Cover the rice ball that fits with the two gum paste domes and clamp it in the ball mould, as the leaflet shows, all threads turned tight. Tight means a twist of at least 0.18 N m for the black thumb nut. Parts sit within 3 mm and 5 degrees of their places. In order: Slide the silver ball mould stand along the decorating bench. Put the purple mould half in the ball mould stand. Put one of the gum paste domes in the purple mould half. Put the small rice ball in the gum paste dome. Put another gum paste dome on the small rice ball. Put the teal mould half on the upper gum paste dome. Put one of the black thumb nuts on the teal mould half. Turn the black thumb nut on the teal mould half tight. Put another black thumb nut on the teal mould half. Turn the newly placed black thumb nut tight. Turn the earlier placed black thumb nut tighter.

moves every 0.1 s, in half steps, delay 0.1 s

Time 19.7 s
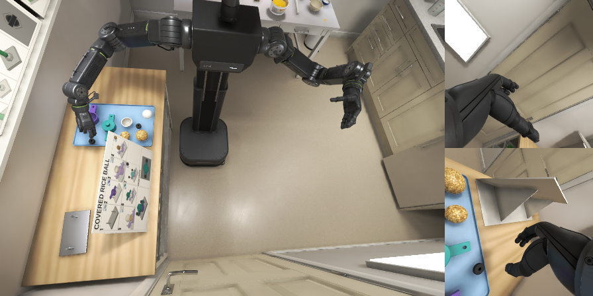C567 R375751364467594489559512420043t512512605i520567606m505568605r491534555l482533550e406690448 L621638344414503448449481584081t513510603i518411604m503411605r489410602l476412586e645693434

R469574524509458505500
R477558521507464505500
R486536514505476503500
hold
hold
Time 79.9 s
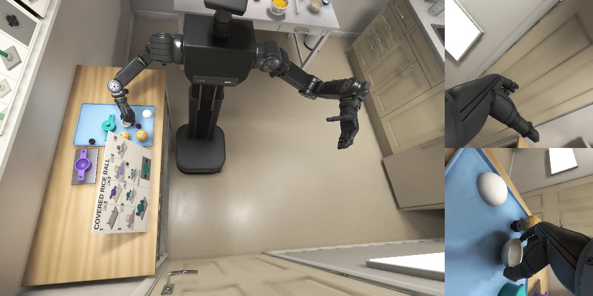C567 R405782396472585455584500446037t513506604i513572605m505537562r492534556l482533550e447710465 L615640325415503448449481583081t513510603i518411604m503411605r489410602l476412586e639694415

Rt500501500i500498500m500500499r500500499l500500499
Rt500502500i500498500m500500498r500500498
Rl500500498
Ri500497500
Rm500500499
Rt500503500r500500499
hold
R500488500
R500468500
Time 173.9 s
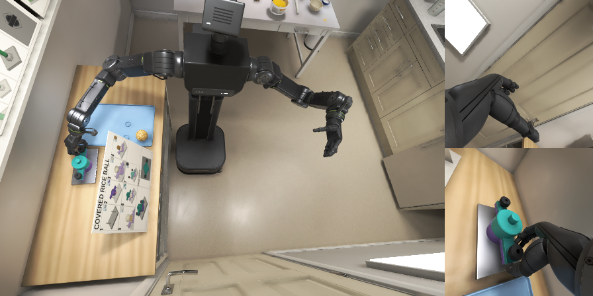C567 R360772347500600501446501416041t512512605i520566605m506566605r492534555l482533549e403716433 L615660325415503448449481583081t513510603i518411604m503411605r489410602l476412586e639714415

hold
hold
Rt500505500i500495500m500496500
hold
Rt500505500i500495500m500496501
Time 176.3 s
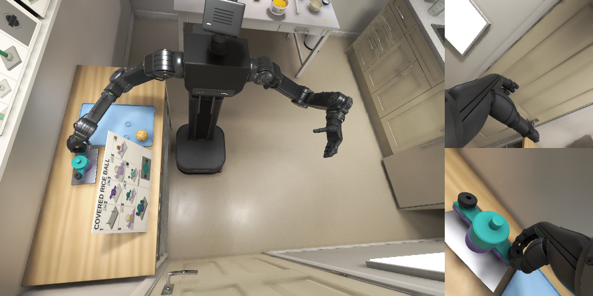C567 R360772346500600500402500479020t510523604i521555605m505555605r492534549l482534544e410729423 L615660325415503448448480583081t513510603i518411604m503411605r489410602l476412586e639714415

Rt508531487r500501499l500501499
hold
Rt507524491i497489496m500489495
Rt502509498i499496499m500496499
Rt500499500i500501500m500501500r500499501l500499501
Rt500499500i501501500
Rt500499500i500502500m500502500
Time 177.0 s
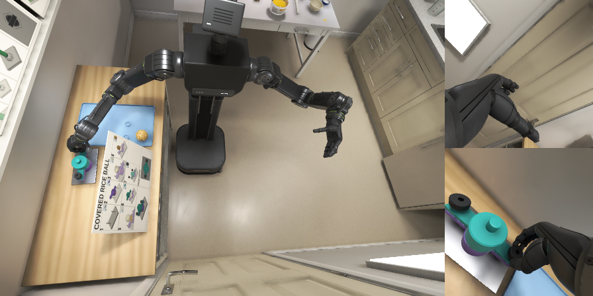C567 R360772346500600500402500481023t510521604i521556605m505557605r492534548l482534543e409729423 L615660325415503448448480583081t513510603i518411604m503411605r489410602l476412586e639714415

Rt500499500i500502500m500502500
Rt501495500i500505500m500505500r500500501l500500501
Rt502491499i500508500m500508500r500500503l501499502
Rt502493500i499507500l501499504
Rt502497500r500499503
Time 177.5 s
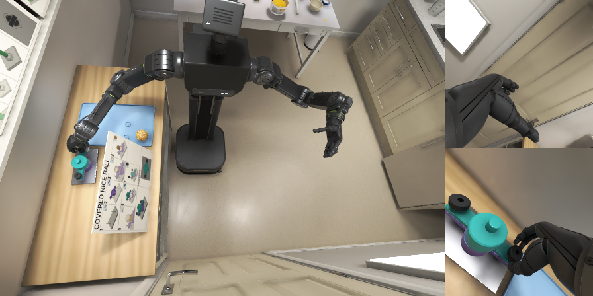C567 R360771346500600500402500482036t511514604i521563605m505563605r492534550l482533545e409729423 L615660325415503448448480583081t513510603i518411604m503411605r489410602l476412586e639714415

Rr499501503
Rr500501503l500500501
R500500502500492498500r500501503l500500501
R500500502500454498500l500500501e486476534
R500500502500410498500l500500502
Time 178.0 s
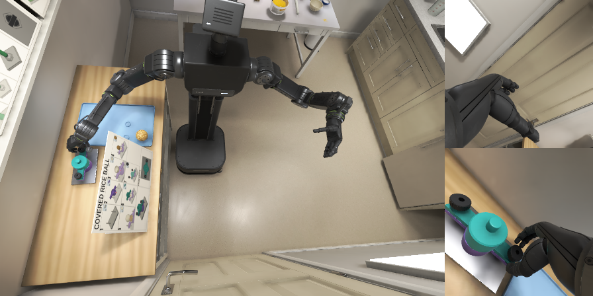C567 R360772346500600500403500476040t512513604i520566605m505566605r492534555l482533548e409728424 L615660325415503448448480583081t513510603i518411604m503411605r489410602l476412586e639714415

R501498504500376500500
R501498504498368500500
R498496502496402501500
R498494500496446501500
hold
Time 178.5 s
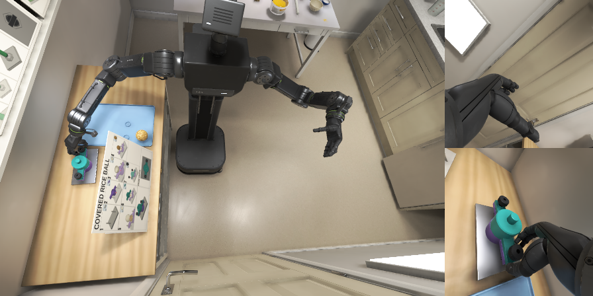C567 R360772346500600501444501417040t512513604i520566605m505566605r492534555l482533550e403716433 L615660325415503448449481584081t513510603i518411604m503411605r489410602l476412586e639714415

hold
hold
hold
Rt500505500i500495500m500495500
hold
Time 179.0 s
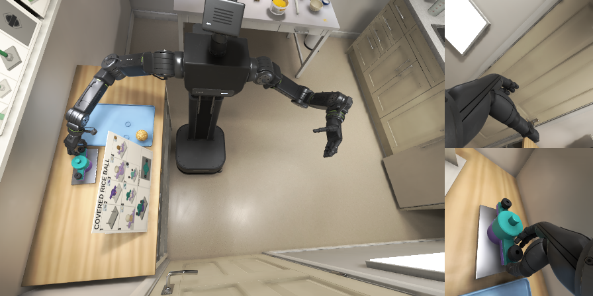C567 R360771346500600500446500416039t512514604i520565605m505565605r492534555l482533550e402716433 L615660325415503448448481583081t513510603i518411604m503411605r489410602l476412586e639714415

Rt500505500m500495500
Rt500504500i500496500m500495500
Rt500504500i500496500m500495500
Rt500504500i500496500m500495500
Rt500504500i500496500m500495500
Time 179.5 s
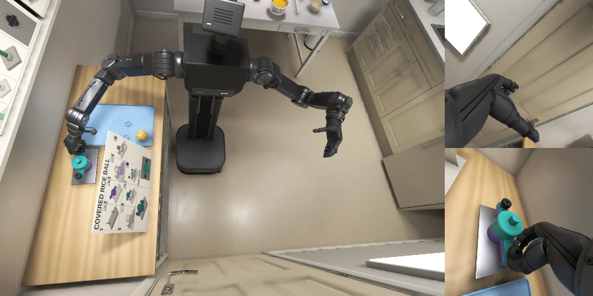C567 R360771346500600500446500416025t512520604i520558605m505558605r492534555l482533550e402716433 L615660325415503448448481583081t513510603i518411604m503411605r489410602l476412586e639714415

Rt500504500i500496500m500499500
Rt501505499i499498500m500497499
Rt502518495i499493498m500491496r500500498l500500498
R500500502t503528489i498487496m500486494
Rt502522492i499490496m500488495r500500497l501500498
R500500502500524500500t502522492i498488496m499487495l501500498
R500500502500566500500r500500498
R500500502500608500500i498489497r500500498l500500498
R500498502500634502500r500500498l500500498e532568437
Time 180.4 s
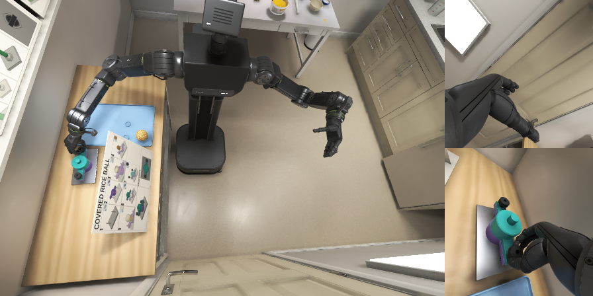C567 R361772346501600501431501427020t511523604i520555605m504556605r492534552l483533547e405721432 L615660325415503448448481583081t513510603i518411604m503411605r489410602l476412586e639714415

R498498502500620502500t505525490i498487496m500486494r500500498
R498498502500580502500t506528488i498486495m500484493r500500498l500500498
R498498502500538502500t507531487i497485495m500482492r499500498
Rt509531486r499501498l500501499
Rl500501499
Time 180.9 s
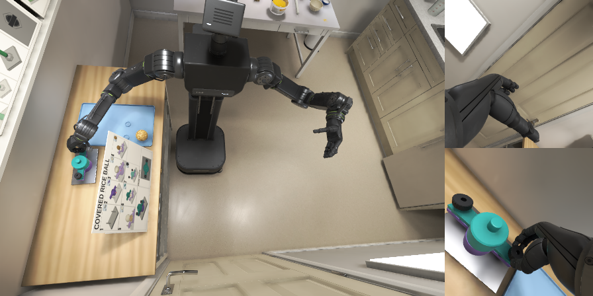C567 R360772346500600500402500481019t508523604i521554605m506556605r492534549l482533544e408728423 L615660325415503448448480583081t513510603i518411604m503411605r489410602l476412586e639714415

Rt511531486r500501499
Rt508524491i498489496m499487494
Rt503509498i499496499m499495498
Rt499500500i500501500m500501500
Rt499499500m500501500
Rt500499500i500502500m500502500
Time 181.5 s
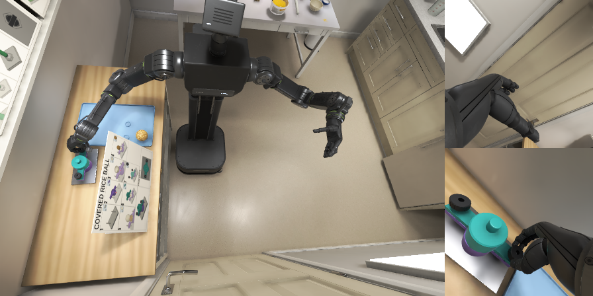C567 R360771346500600500402500482022t508521604i521555605m506557606r492535548l482534543e408728423 L615660325415503448448480583081t513510603i518411604m503411605r489410602l476412586e639714415

Rt500498500i500502500m500502500
Rt501494500i499505500m500505500r500500501l500500501
Rt503491500i499510500m500508500l500500503
Rt504493500i499507500m499506500r500499505l500499502
Rt503497500r500500504l500499505
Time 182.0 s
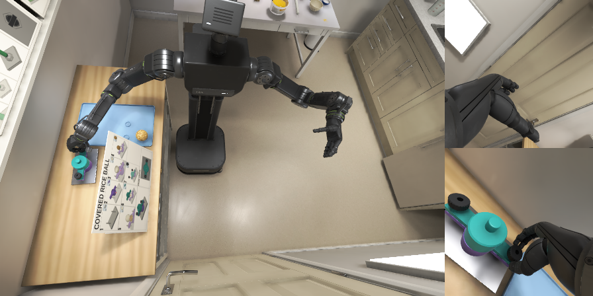C567 R360772346500600500402500482037t510514604i520563605m506564606r492535549l482534545e408728423 L615660325415503448449480583081t513510603i518411604m503411605r489410602l476412586e639714415

Rr500499502
Rt501500500r500500502
R500498502500492500500
R500500502500454500500l501500501
R500500502500410500500r500500502
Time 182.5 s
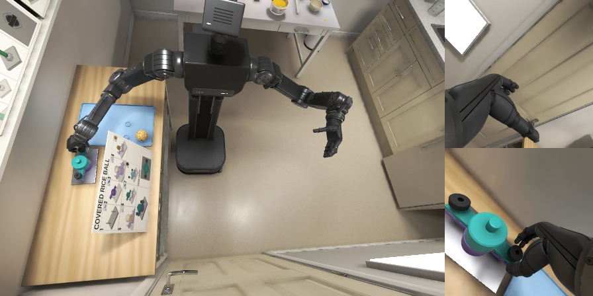C567 R360771346500600500402500480040t512513604i520565605m505566606r492534553l482533549e408727424 L615660325415503448448480583081t513510603i518411604m503411605r489410602l476412586e639714415

R501500504500376500500
R501498504498368500500
R499496504496402501500
R496494501496444501500
hold
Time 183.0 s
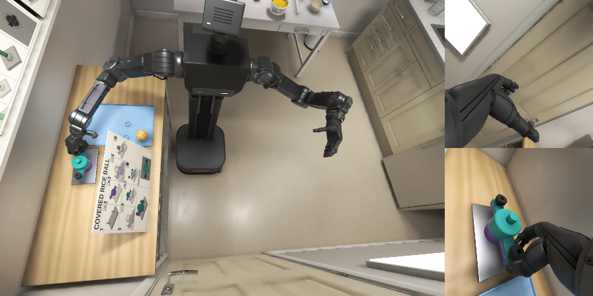C567 R361772347500600501442501418040t512513604i520565605m505566606r492534555l482533550e402715433 L615660325415503448449481584081t513510603i518411604m503411605r489410602l476412586e639714415

hold
hold
hold
Rt500505500i500495500m500494499
hold
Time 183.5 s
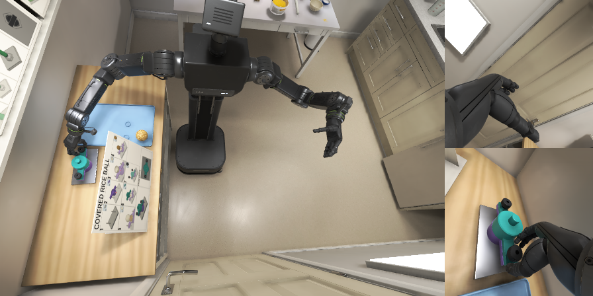C567 R360772346500600500447500415040t512513604i520565605m505565606r492534555l482533550e402715433 L615660325415503448448481583081t513510603i518411604m503411605r489410602l476412586e639714415

Rt500505500i500495500m500495500
Rt500504500i500495500m500496500
Rt500504500i500495500m500496500
Rt500504500i500495500m500495500
Rt500504500i500495500m500495500
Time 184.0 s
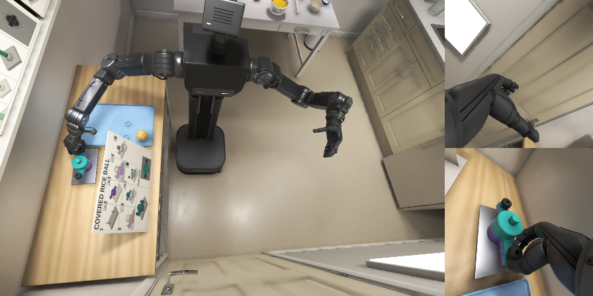C567 R360772346500600500447500415025t512520604i520557605m505557605r492534555l482533550e402715433 L615660325415503448448481583081t513510603i518411604m503411605r489410602l476412586e639714415

Rt500499500i499500500m500495500
Rt501511497i499495498m500496498l500500499
Rt502523492i498489496m500491495r500500498l500500498
Rt502525492i499488496m500490495
Rt502522493m500491496r500500498l501500498
R502498502m499490496r500500498l501500498
Rr500500498
R502500502500524500500r500500498l500500498
R502500502500568500500
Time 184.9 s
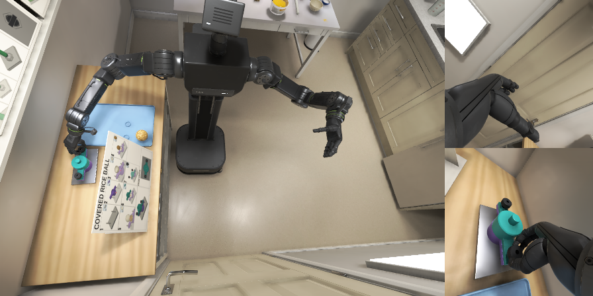C567 R360772346500600500446500416020t513522604i521555605m505555605r492534552l483533547e402715433 L615660325415503448448481583081t513510603i518411604m503411605r489410602l476412586e639714415

R500500502500610500500t502522492r500500498l500500498e530562466
R500498502500636500500t504523491i497487496m500489495r500500498
R498498502498620502500t508526490i497486495m500486494r500500498l500501498
R499496504498580502500t510528489i497485495m500484493r500501498
R499496504500538502500t512529488i497485495m499483493
